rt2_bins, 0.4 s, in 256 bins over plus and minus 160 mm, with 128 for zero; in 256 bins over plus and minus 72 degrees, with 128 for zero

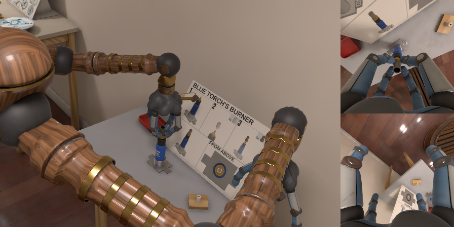R 635 -508 267, 0 0 -100, 0 100 0, 195, tips 0 -110 179, 109 0 179, 0 109 179, -109 0 179. L 681 10 168, 0 0 -100, 28 -96 0, 27, tips 0 23 178, 23 0 178, -1 -23 178, -23 1 178. Base. Camera -116 -928 1107, 54 62 -57, 78 -61 8

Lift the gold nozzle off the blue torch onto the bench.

0 128 128 128 128 128 128 0 128 128 128 128 128 128 128 128 128 128 128 128 128 128 128 128 128 95 213 128 128 128 128 128 129 129 129 128 129 127 128 128 128 128
